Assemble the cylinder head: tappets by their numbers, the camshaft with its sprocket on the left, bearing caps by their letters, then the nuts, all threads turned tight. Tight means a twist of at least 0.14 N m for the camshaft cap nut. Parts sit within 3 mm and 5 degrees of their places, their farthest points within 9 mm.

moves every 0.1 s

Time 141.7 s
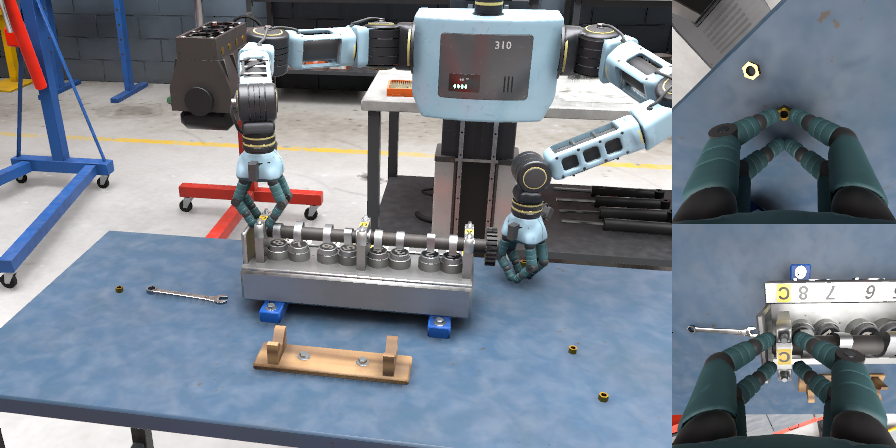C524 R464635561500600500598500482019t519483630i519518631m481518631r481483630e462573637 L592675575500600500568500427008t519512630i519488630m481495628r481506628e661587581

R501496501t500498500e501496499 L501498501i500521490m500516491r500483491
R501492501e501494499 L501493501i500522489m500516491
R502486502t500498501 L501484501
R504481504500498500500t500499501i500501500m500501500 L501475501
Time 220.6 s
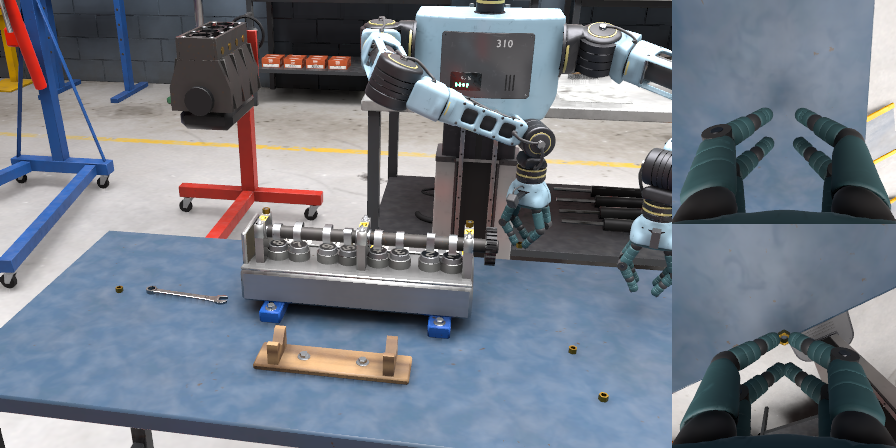C524 R597662595501600500420500561007t519489630i519512630m481506627r481495628e526580599 L641663542500600500591500459022t519519631i519481631m481481631r481518631e689588599

R465456505500497500500 L501510501e499503499
R458455506500496500500
R451455506500495501500
R447455507501495501500 L499499502
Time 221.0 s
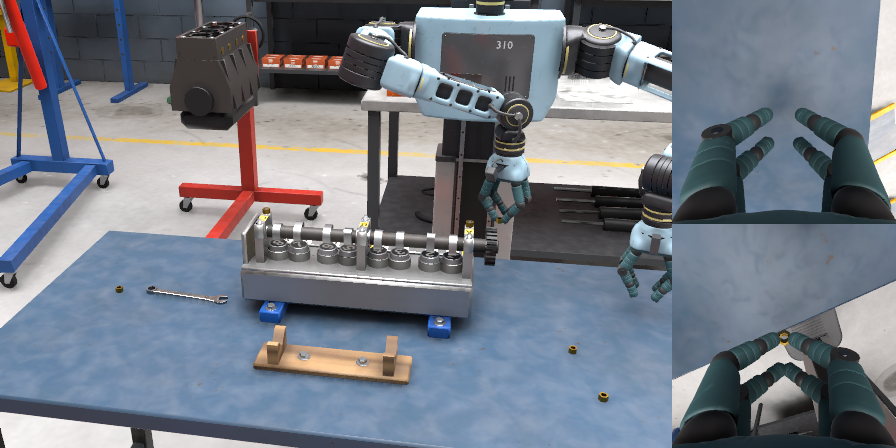C524 R584648596501600500418501557007t519489630i519512630m481506627r481495628e513571599 L642665542499600500591500459022t519519631i519481631m481481631r481519631e689589599

R445456507501495501500
R446457507501495501500e445475523
R451458507501495501500e450477525
R457460506500496501500e456479526
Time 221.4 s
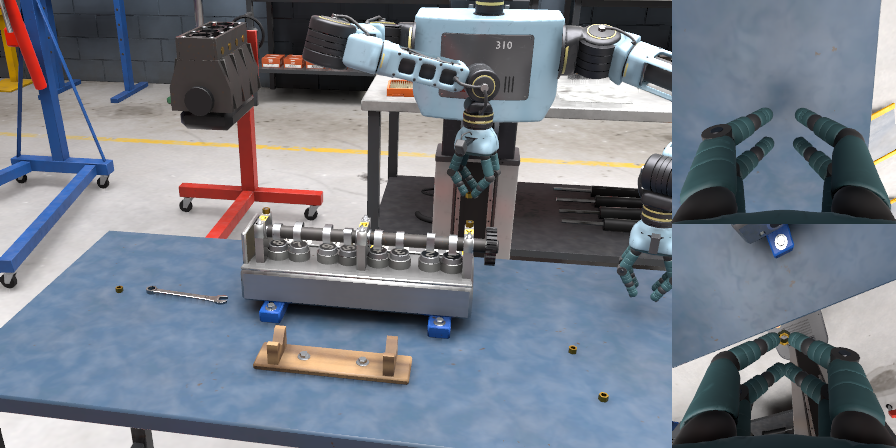C524 R568635598501600500415501553007t519489630i519512630m481506627r481495628e495563606 L642665542500600500591500459022t519519631i519481631m481481631r481519631e689589599

R465463505500496501500e464483524
R472468504e474487520
R480474504501497501500e482491515
R487481503e488493510
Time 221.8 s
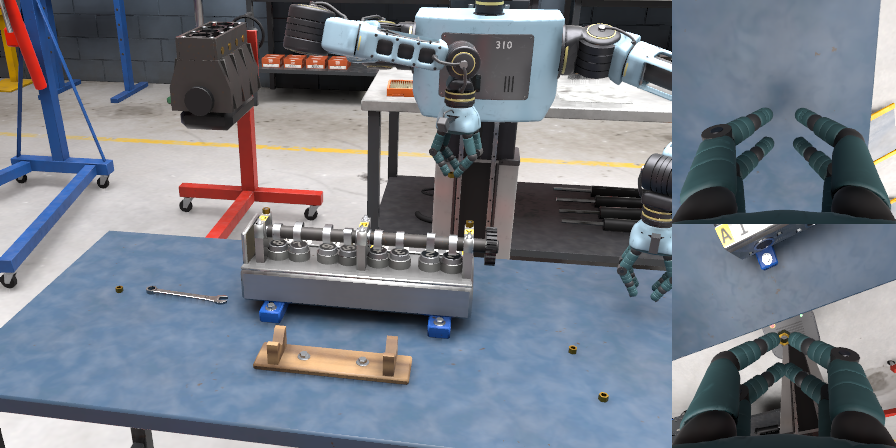C524 R559625599500600500413500550007t519489630i519512630m481506627r481495628e485558613 L642665542500600499591500459022t519519631i519481631m481481631r481518631e689589599

R493487502
hold
R498497501
hold
hold
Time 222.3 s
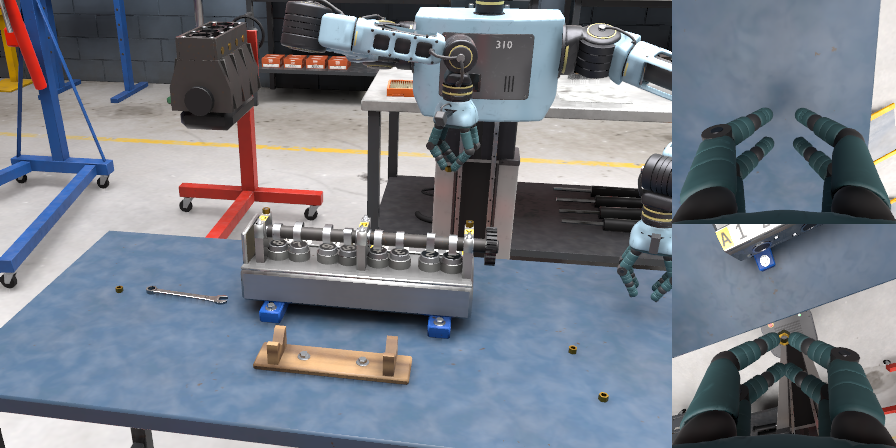C524 R558623600500600501413500549007t519489630i519512630m481506627r481495628e484557614 L642665542500600500591500459022t519519631i519481631m481481631r481518631e689589599

hold
hold
L498499501
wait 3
L499499501
hold
hold
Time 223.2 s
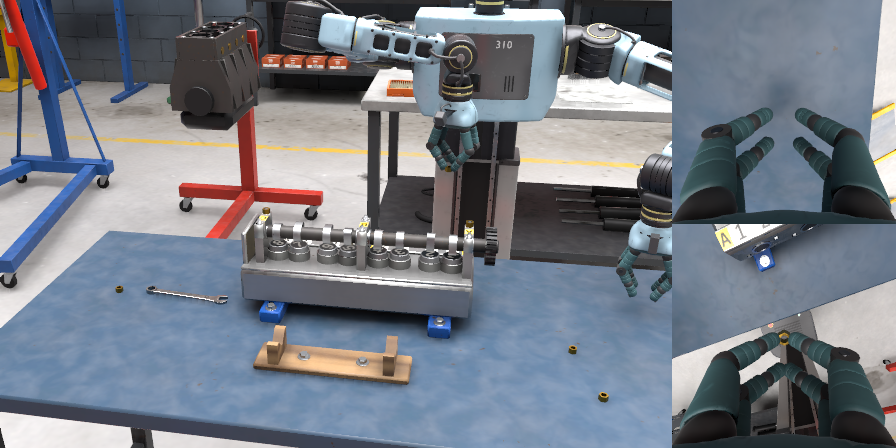C524 R558623599500600501413500549007t519489630i519512630m481506627r481495628e484557614 L641665542500600499591500459022t519519631i519481631m481481631r481518631e689589599

L499499501 B503498500
B510492500
B520484500
B531475500
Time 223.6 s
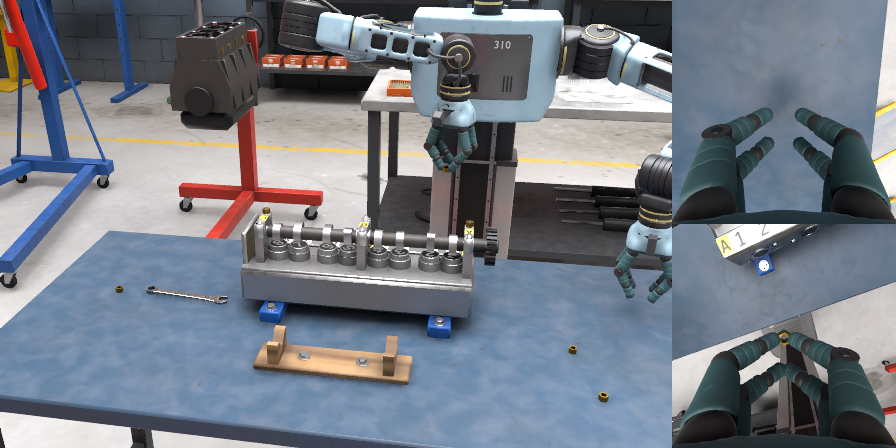C524 R555622597499600500413499549007t519489630i519512630m481506627r481495628e480557611 L638664540499600499591500459022t519519631i519481631m481481631r481519631e685589596

B540468501
B546463501
B550461501
B551460500
